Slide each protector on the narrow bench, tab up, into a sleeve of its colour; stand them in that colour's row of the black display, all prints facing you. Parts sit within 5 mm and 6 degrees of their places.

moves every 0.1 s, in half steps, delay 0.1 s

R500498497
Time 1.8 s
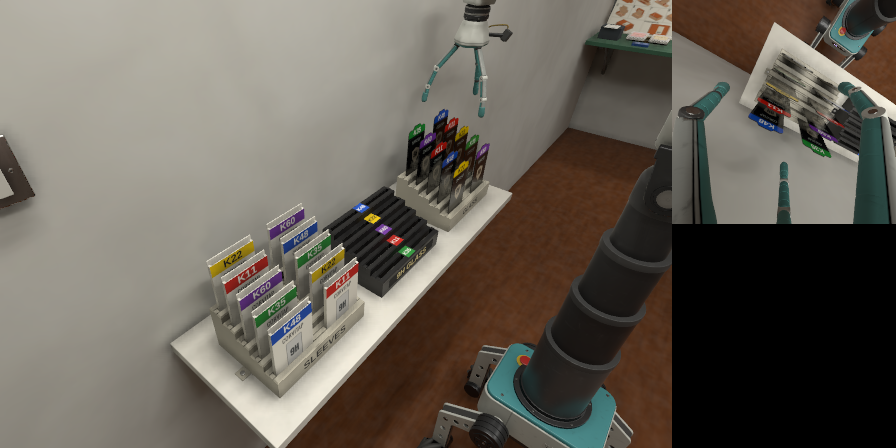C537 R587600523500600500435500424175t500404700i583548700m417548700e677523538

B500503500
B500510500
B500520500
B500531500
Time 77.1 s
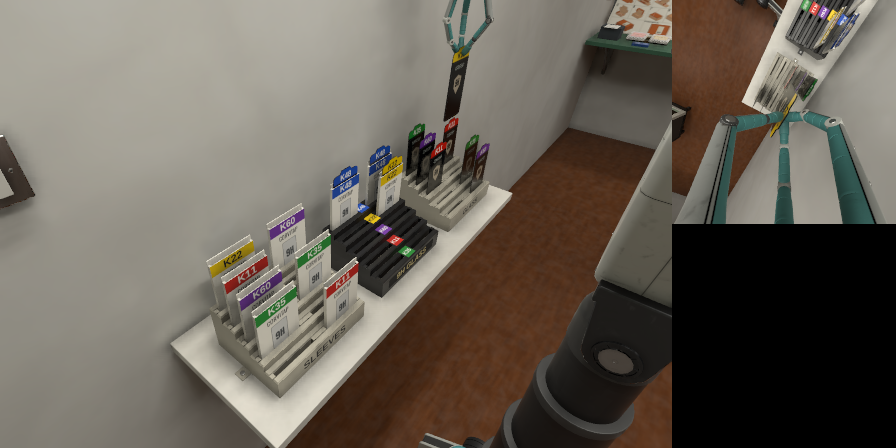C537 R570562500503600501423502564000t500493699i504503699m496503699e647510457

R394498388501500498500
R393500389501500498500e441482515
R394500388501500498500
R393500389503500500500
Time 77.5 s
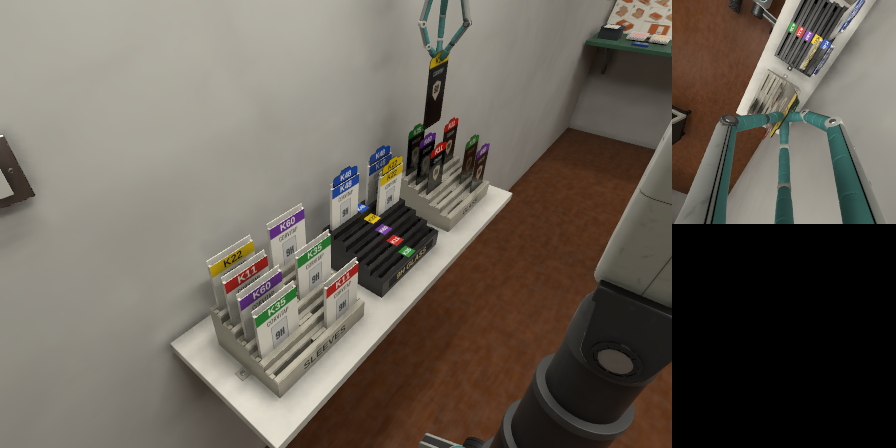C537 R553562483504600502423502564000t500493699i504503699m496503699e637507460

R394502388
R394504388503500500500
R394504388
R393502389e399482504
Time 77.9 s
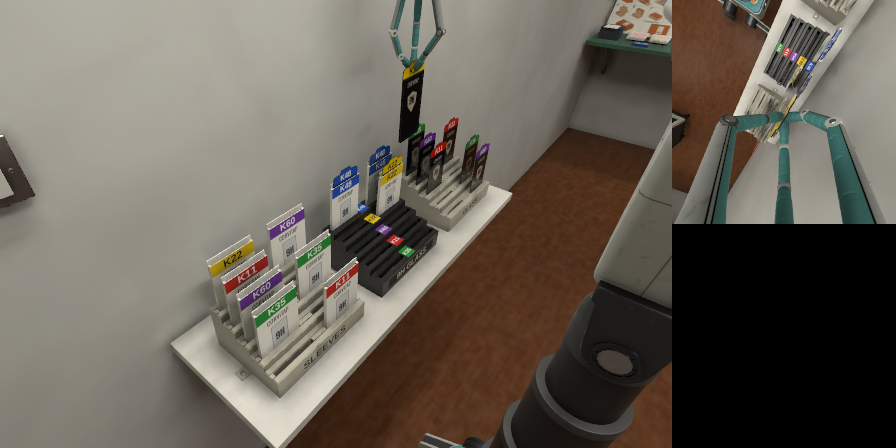C537 R538563468505600504423501564000t500493699i504503699m496503699e622505462

R393502389501500498500e393480499
R393500389503500500500e388478493
R393502389503500500500e384484488
R393502389e382486481
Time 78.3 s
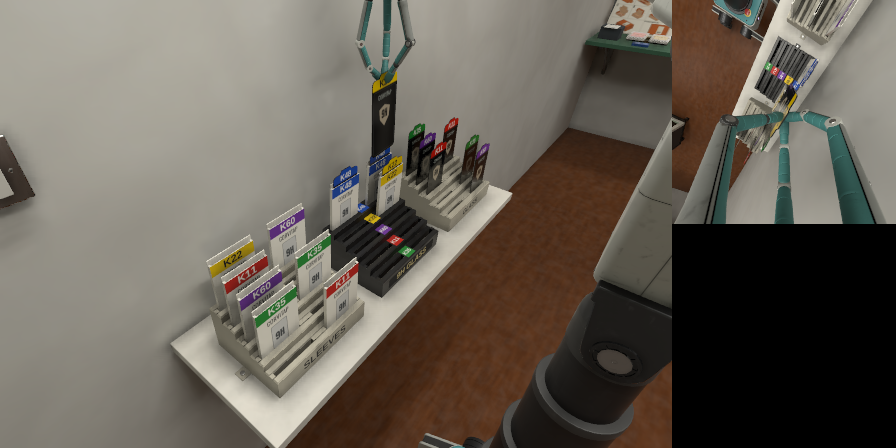C537 R519563449506600505423501564000t500493699i504503699m496503699e604501461

R394502388e381490475
R394502388503500500500e381490468
R394502388e377492460
R393502389e376492452
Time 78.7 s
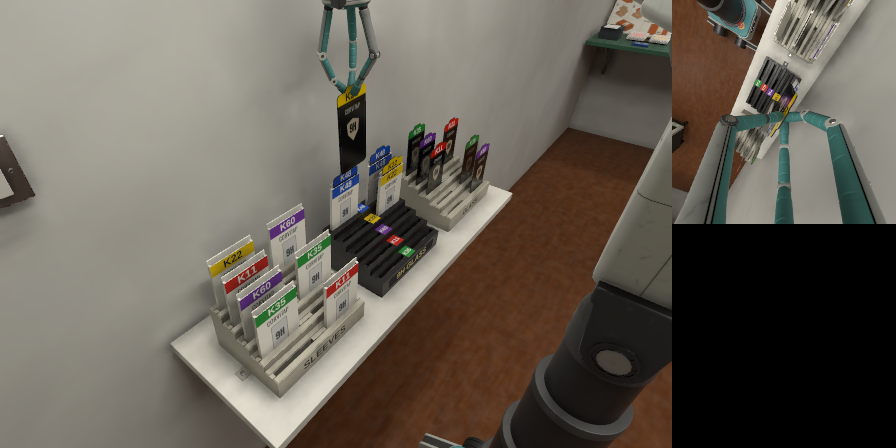C537 R502564432507600507424501564000t500493699i504503699m496503699e583499456

R393502389e379492444
R393502389502500501500
R395504391
R395504391
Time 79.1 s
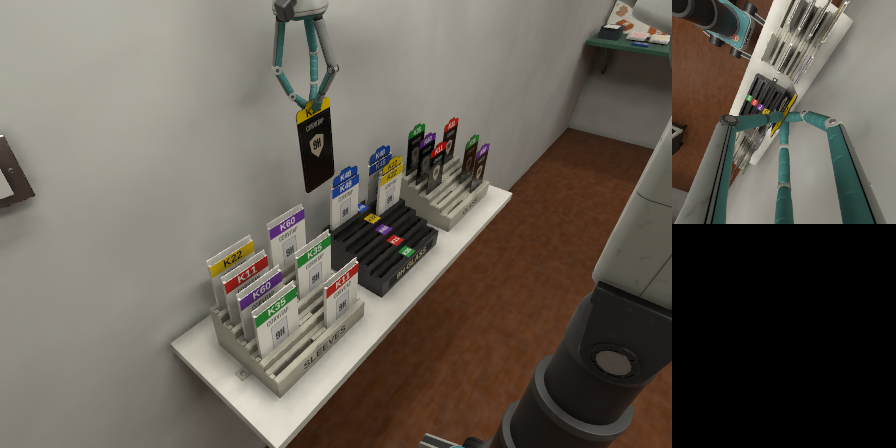C537 R486565417507599507424501565000t500493699i504503699m496503699e563498446

R395504391
R395506391e391502405
R395508391
R399510394
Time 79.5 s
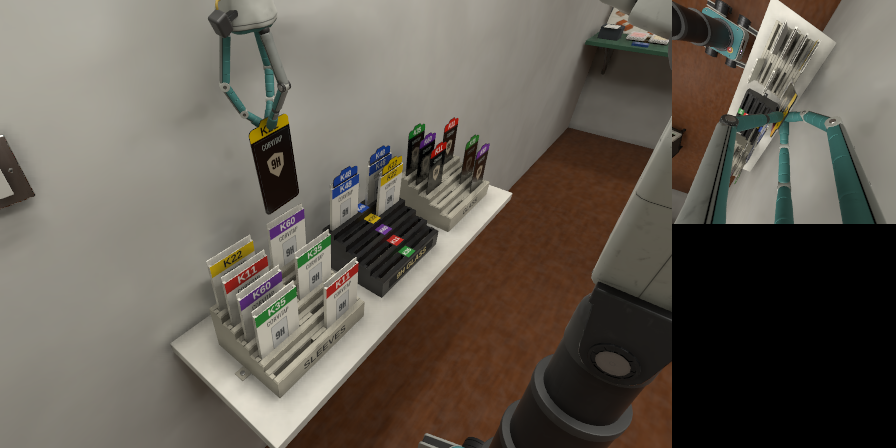C537 R469566400507599507424501565000t500493699i504503699m496503699e545498431

R408516403502500501500
R426520422
R448524446
R470522467
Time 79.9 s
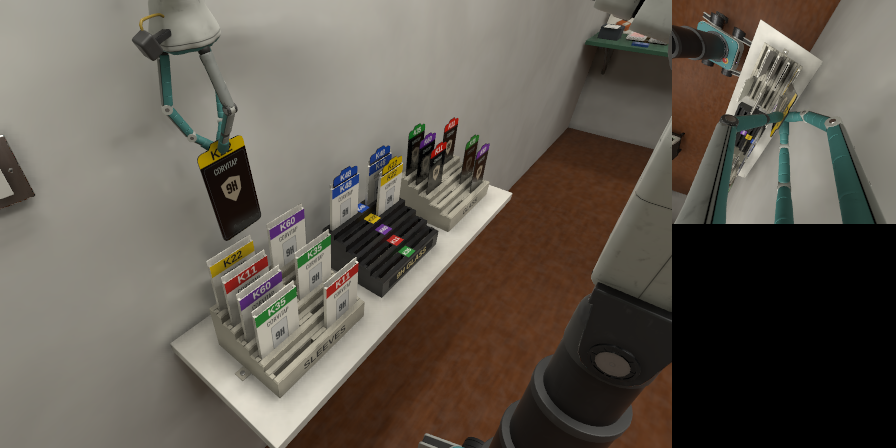C537 R455569385508599508424501565000t500493699i504503699m496503699e533501416

hold
hold
hold
hold
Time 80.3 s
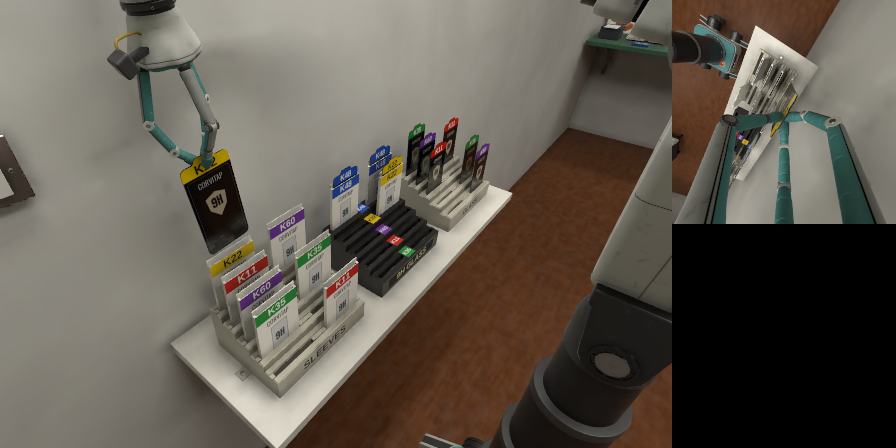C537 R452571383507599508424500565000t500493699i504503699m496503699e532502414

hold
hold
R501500498
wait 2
R502500497500498500500
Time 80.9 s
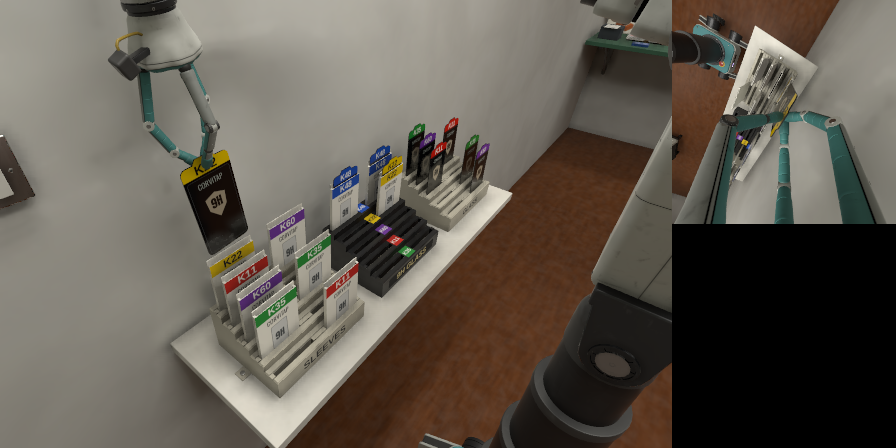C537 R452571383507599508424500565000t500493699i504503699m496503699e532502414

R504504495
R505508494501498498500
R504510495
R501510496
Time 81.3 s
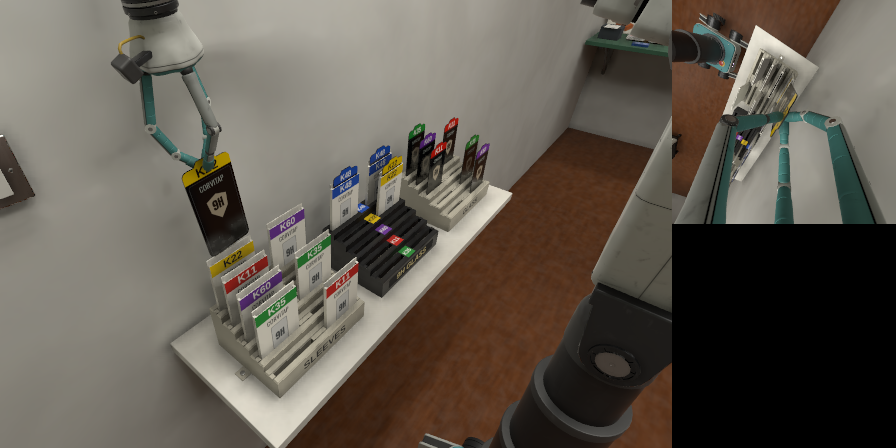C537 R453573383507599508423500564000t500493699i504503699m496503699e532503414

R498510499
R497508500
R495508504
R494508501
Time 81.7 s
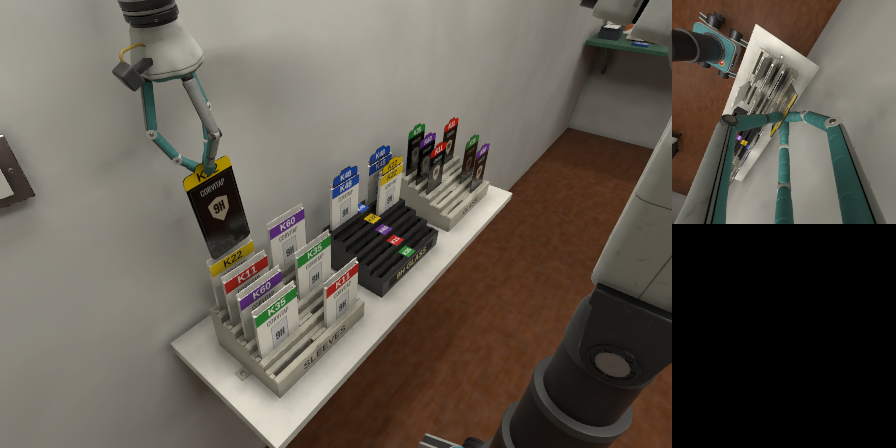C537 R452574383508599508423500564000t500493699i504503699m496503699e531504414

R496510499
R495510496
R496510495
R496508492e494502491
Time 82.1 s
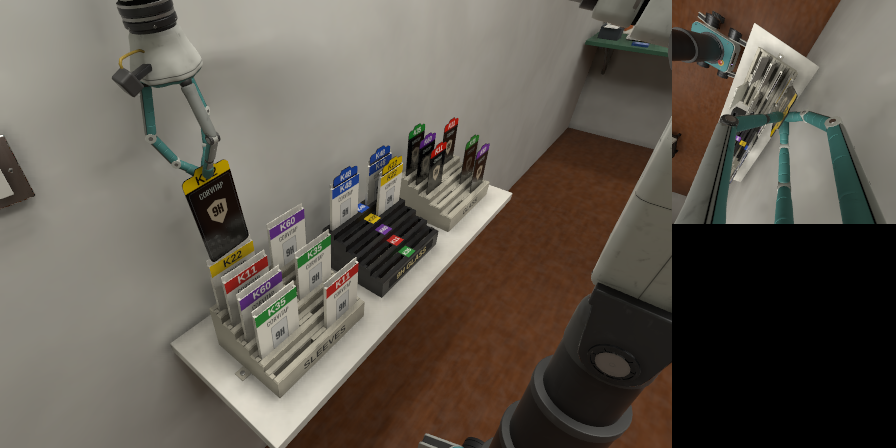C537 R451576383508599508423500564000t500493699i504503699m496503699e531505413

R496508492e496502492
R496508492e496502492
R498510493
R499510494
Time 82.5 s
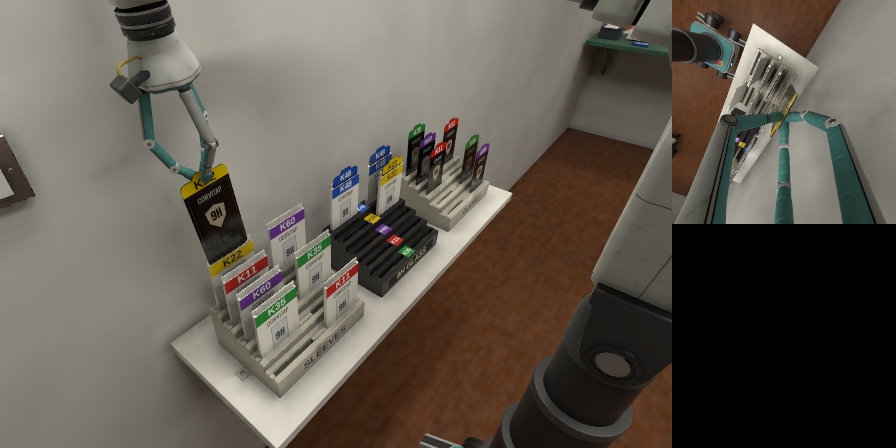C537 R450578382508599508423500564000t500493699i504503699m496503699e530505412

hold
hold
hold
R502498497
hold
